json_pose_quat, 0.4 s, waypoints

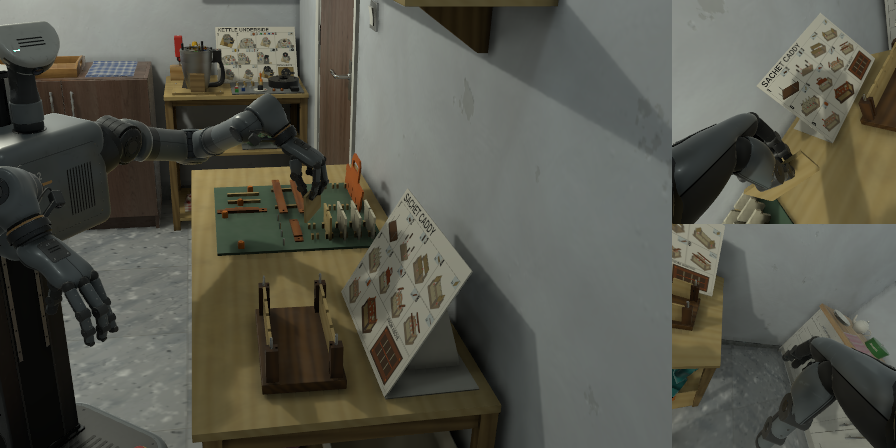R 534 -335 274, 0 0 -100, 100 0 0, 96, tips 17 -13 122, 29 106 123, 6 107 125, -18 107 121. L 482 433 216, 6 2 -100, -98 -21 -7, 1, tips 17 -37 124, 24 -55 125, 6 -56 124, -13 -42 56. Base. Camera 1363 -1011 879, -45 80 -40, 87 49 2
{"right": {"position": [0.534, -0.335, 0.274], "rotation": [0.000, 0.707, 0.707, 0.000], "gripper": 0.096, "thumb": [0.017, -0.013, 0.122], "index": [0.029, 0.106, 0.123], "middle": [0.006, 0.107, 0.125], "ring": [-0.018, 0.107, 0.121]}, "left": {"position": [0.482, 0.433, 0.216], "rotation": [0.030, -0.778, 0.628, -0.017], "gripper": 0.001, "thumb": [0.017, -0.037, 0.124], "index": [0.024, -0.055, 0.125], "middle": [0.006, -0.056, 0.124], "ring": [-0.013, -0.042, 0.056]}, "base": [0.000, 0.000, 0.000]}

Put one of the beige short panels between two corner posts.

{"right": {"position": [0.535, -0.336, 0.273]}, "left": {"position": [0.554, 0.298, 0.231], "rotation": [0.026, -0.625, 0.780, -0.026], "gripper": 0.000, "thumb": [0.019, -0.052, 0.119], "index": [0.023, -0.046, 0.122], "middle": [0.006, -0.050, 0.122]}}
